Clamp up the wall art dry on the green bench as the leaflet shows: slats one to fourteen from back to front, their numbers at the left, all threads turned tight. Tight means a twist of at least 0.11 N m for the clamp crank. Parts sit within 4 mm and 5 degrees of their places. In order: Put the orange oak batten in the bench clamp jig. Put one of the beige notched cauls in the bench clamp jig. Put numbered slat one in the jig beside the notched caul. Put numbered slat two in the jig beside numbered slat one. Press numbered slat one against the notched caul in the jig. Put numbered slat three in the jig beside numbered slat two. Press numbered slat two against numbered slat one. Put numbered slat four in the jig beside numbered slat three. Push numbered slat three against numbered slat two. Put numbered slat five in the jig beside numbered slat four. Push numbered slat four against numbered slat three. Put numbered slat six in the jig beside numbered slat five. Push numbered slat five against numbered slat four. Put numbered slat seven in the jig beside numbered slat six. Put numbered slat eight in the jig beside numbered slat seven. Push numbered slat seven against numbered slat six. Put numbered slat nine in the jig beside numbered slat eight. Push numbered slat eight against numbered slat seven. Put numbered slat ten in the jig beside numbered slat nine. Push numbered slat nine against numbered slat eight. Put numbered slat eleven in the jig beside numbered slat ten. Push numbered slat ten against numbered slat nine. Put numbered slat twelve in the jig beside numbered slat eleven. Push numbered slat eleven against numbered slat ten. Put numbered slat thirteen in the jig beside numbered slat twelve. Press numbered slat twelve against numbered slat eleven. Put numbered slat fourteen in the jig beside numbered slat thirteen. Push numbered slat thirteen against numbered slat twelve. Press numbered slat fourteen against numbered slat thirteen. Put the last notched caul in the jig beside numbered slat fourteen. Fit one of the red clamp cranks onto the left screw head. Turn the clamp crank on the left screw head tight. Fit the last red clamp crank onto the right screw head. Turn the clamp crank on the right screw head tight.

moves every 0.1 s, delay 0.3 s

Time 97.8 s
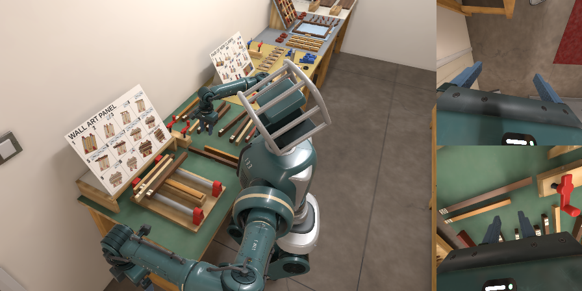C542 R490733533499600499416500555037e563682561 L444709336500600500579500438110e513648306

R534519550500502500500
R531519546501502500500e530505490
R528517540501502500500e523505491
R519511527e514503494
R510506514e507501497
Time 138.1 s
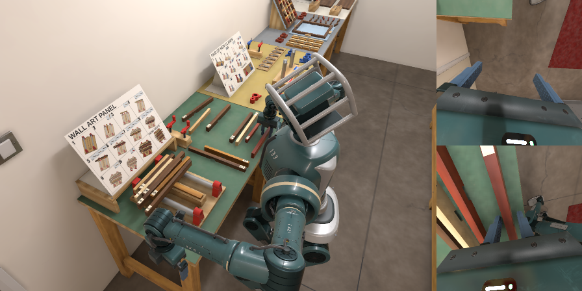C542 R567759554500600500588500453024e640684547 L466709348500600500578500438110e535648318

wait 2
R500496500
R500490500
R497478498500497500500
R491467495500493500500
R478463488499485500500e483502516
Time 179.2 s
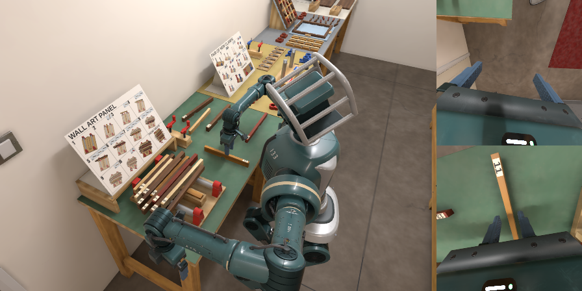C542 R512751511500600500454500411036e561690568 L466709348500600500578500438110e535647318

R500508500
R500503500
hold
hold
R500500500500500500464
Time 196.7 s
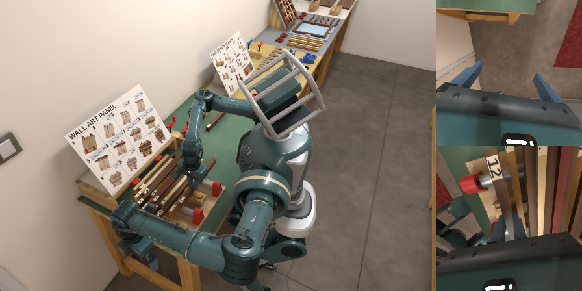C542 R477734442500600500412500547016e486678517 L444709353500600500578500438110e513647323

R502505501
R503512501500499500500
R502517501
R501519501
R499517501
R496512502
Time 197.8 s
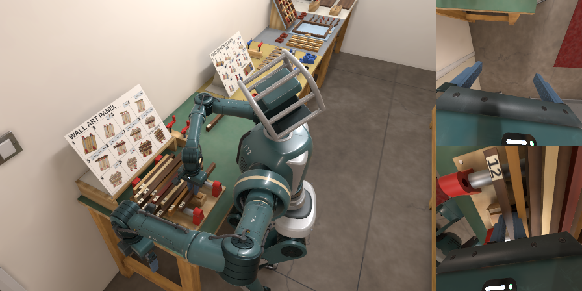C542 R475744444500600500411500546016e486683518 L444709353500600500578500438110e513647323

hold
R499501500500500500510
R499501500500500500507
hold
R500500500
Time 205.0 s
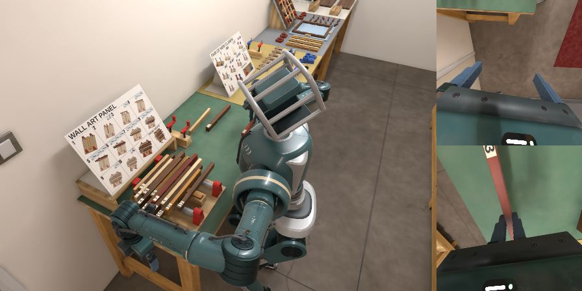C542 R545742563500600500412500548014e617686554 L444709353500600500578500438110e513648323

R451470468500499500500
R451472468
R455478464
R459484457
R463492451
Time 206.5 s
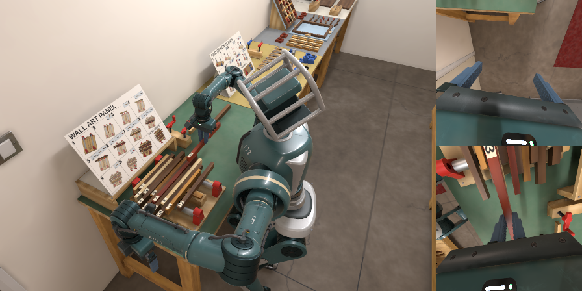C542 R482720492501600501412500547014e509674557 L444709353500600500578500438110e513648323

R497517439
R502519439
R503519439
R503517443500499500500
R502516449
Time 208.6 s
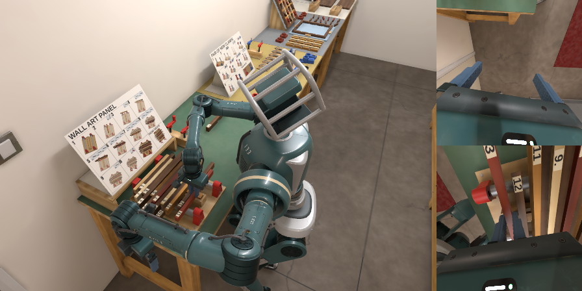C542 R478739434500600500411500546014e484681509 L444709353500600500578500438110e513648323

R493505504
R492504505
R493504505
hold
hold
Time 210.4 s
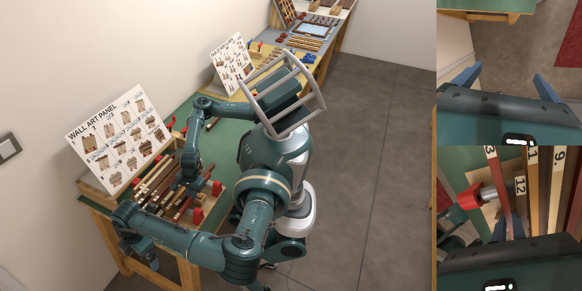C542 R475743436500600500411500546014e484684510 L444709353500600500578500438110e513648323

R498504498499500500510
R498504498499500500507
hold
R500500500
hold
hold
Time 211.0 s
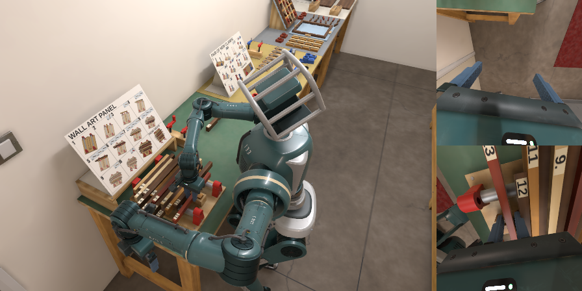C542 R474744435500600500411500546024e484684509 L444709353500600500578500438110e513648323

hold
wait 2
R501499500
R501497499
R501486499
R501475500
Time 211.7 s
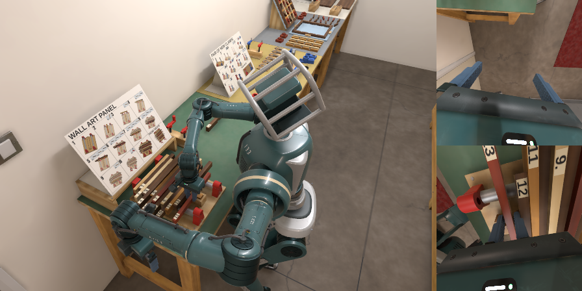C542 R474744435500600500411500546021e484684510 L444709353500600500578500438110e513648323

R500476503
R500482507
R502485521
R505486537500500500520
R508492552
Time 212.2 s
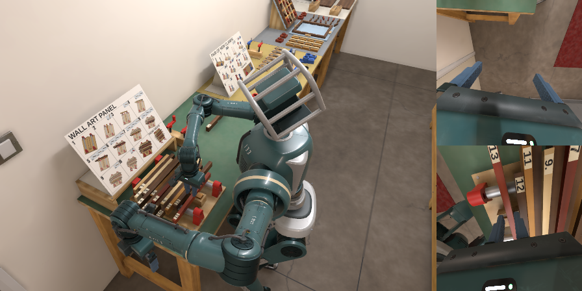C542 R475735436500600500411500546021e484679511 L444709353500600500578500438110e513648323

R510499561
R510503565
R510504565e534499558
R511503566e540500555
R511502566
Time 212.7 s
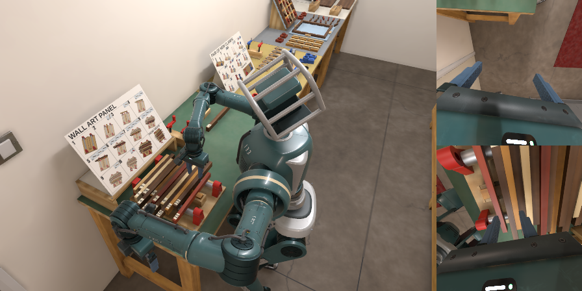C542 R478731463500600499411500546041e493678537 L444709353500600500578500438110e513648323

R510501566
R510501566
R510500565
R510500565
R510500566
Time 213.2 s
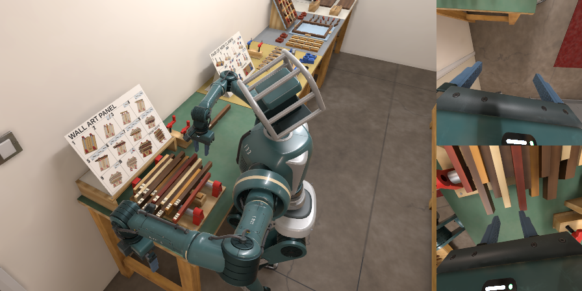C542 R484732498500600499411500546041e519680565 L444709353500600500578500438110e513648323

R510501566
R510501566
R511502566
R511506564501501500500
R510512563
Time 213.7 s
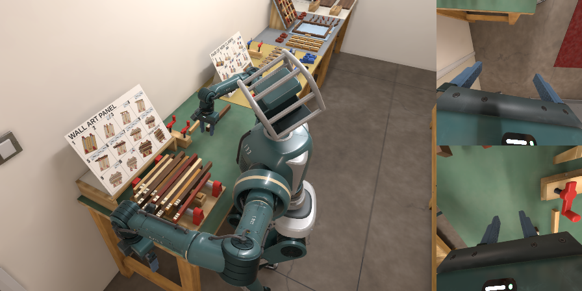C542 R489732533500600499411500546041e550682577 L444709353500600500578500438110e513648323

R509516564
R510518562
R510518558
R508516551
R505511535
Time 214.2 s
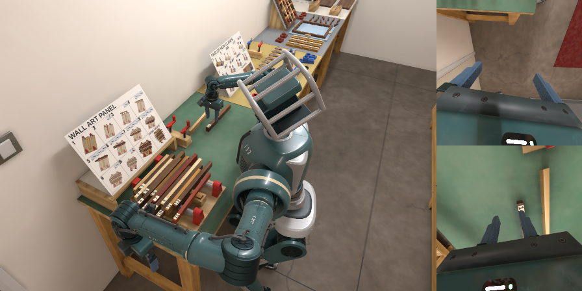C542 R494739567500600499412500547041e569684577 L444709353500600500578500438110e513648323

R502506518
R500502507501500500500
hold
R500500500
hold
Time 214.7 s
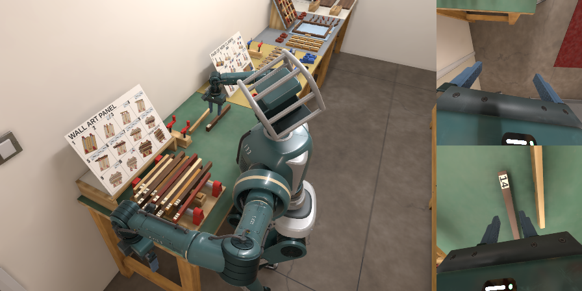C542 R496744583500600500412500547041e571684577 L444709353500600500578500438110e513648323

hold
R502505504
R505511509
R508522515500501500500
R509529516
R506529511
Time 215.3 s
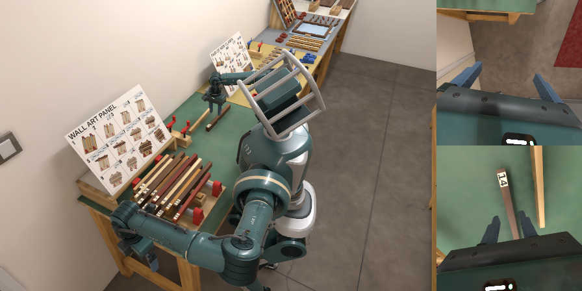C542 R497746585500600500412500547041e572684577 L444709353500600500578500438110e513648323

R502523504
R500515500
R500507500
R500502500
hold
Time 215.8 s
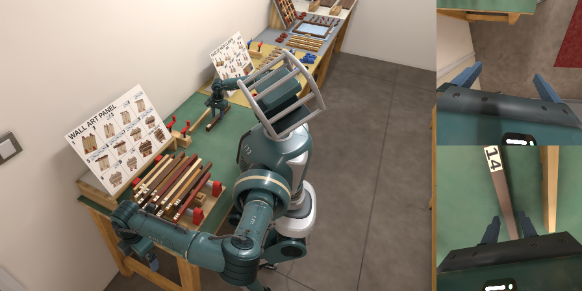C542 R500759589500600500412500548041e572686577 L444709353500600500578500438110e513648323

R500500500500500500460
hold
hold
hold
hold
hold
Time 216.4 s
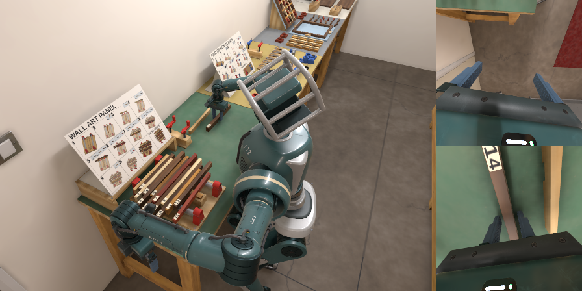C542 R500759589500600500412500548026e572686577 L444709353500600500578500438110e513648323

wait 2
R500496500
R500490499
R499477495
R498466488
R496463473
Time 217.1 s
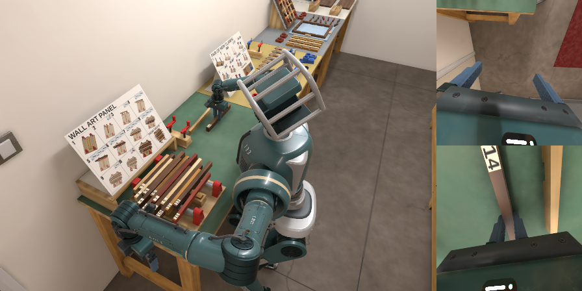C542 R500758589500600500412500548018e572685577 L444709353500600500578500438110e513648323

R495465458
R494469448
R493470441499500499500
R492471440
R492473439
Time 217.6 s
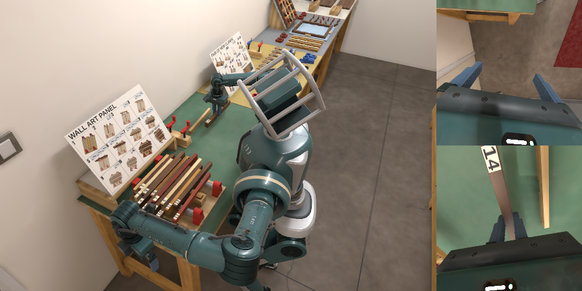C542 R498741576500600501412499548018e573684577 L444709353500600500578500438110e513648323

R493477438
R493483437e462496501 Le500500500
R492490435499499500500e455495498
R492496433e448495494
R492500433
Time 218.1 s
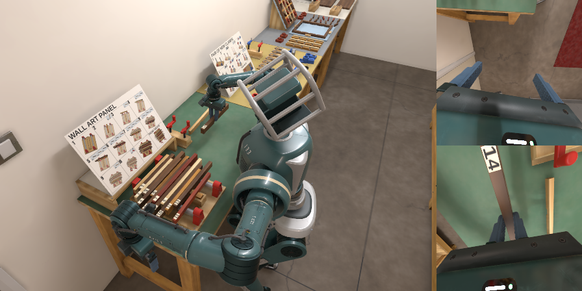C542 R495728544500600500412500548018e559683578 L444709353500600500578500438110e513648323

R492500432
R492500433
R492500432
R492500433
R492501433e441493452
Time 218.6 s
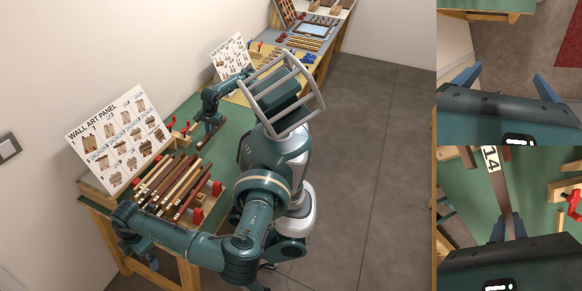C542 R491726509500600500412500547018e527682570 L444709353500600500578500438110e513648323

R493504434
R493507434
R492510434499499500500
R492512435
R493512439
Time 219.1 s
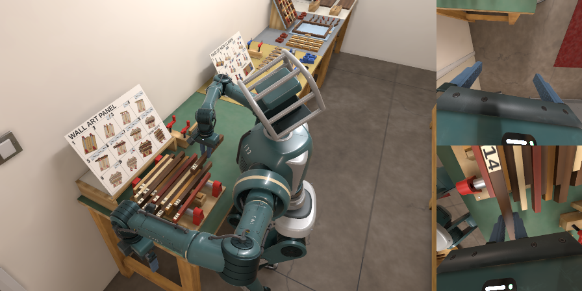C542 R488727474500600500412500547018e497680544 L444709353500600500578500438110e513648323

R494511446
R495507463
R497504480
R498502492
hold
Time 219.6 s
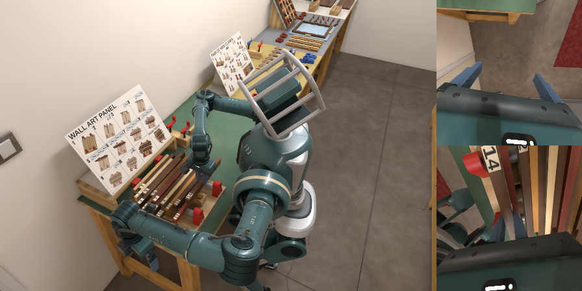C542 R485733442501600500411501547018e485682516 L444709353500600500578500438110e513648323

R499500500
hold
hold
hold
R500502500
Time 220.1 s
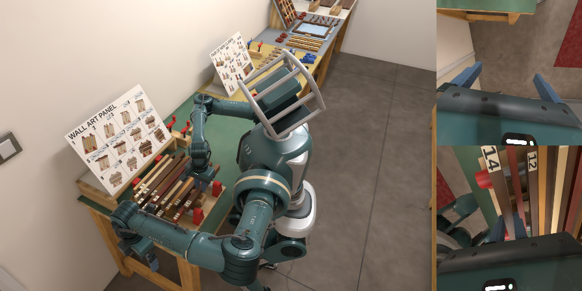C542 R484733439500600500412501547018e485682514 L444709353500600500578500438110e513648323

R501505500501500500500
R501512500
R501518500
R501521500500499501500
R500518501
R496513502
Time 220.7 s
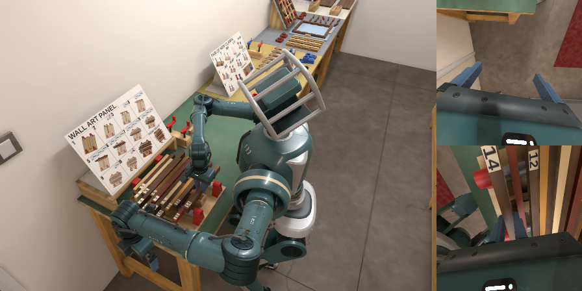C542 R484737439501600500412500547018e485684514 L444709353500600500578500438110e513648323

R492507504
R492503504
R493503504
hold
hold
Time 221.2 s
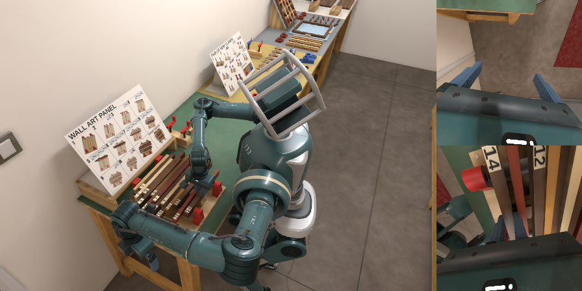C542 R483743440500600501411500546018e485687515 L444709353500600500578500438110e513648323

hold
R499503502
hold
R500503503
R500503504
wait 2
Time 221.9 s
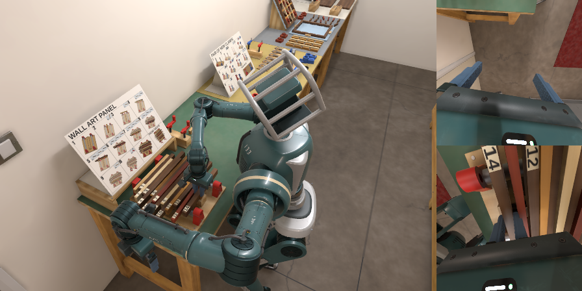C542 R482743440500600500411500546018e485687515 L444709353500600500578500438110e513648323

hold
R499503499
R498503497
R497503496
hold
R498503497
hold
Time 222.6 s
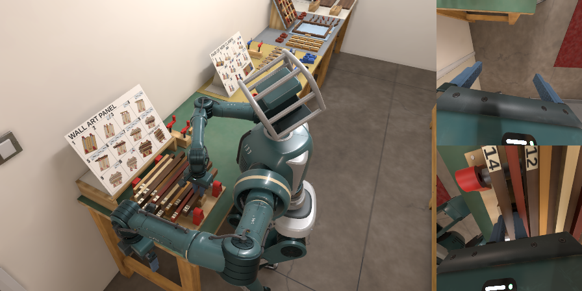C542 R482743440500600500411500546018e485687515 L444709353500600500578500438110e513648323

hold
R498503497500500500510
R498503497500500500507
hold
hold
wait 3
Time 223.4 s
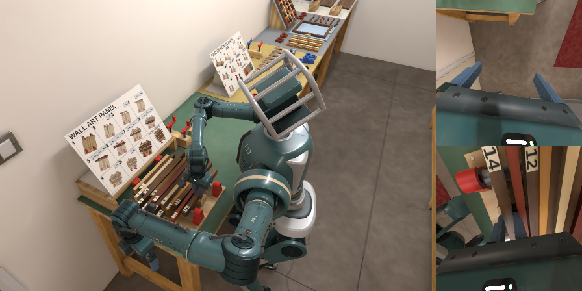C542 R482743440500600501411500546018e485687515 L444709353500600500578500438110e513648323

hold
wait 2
R501499500
R502497500
R501487500
R500478499
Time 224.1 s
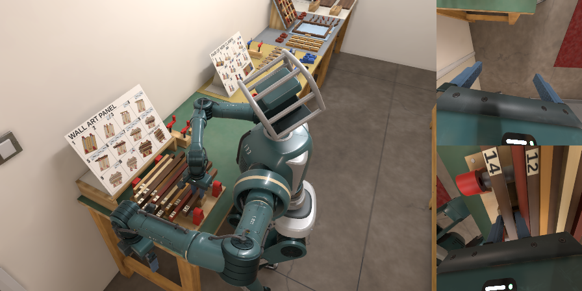C542 R481744439500600500411500546025e485687514 L444709353500600500578500438110e513648323

R502479499
R505487498
R514494494
R523499491
R523504491
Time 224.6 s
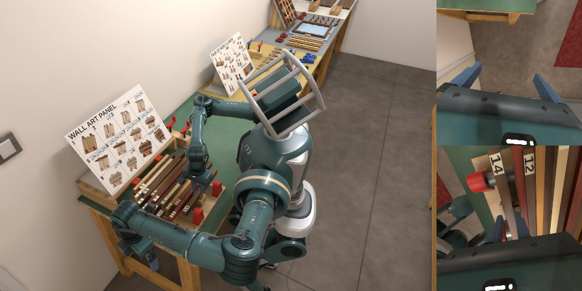C542 R482736439500600500411500546025e485683514 L444709353500600500578500438110e513648323

R517509493
R509516496
R503520499
R498516501
R494509503
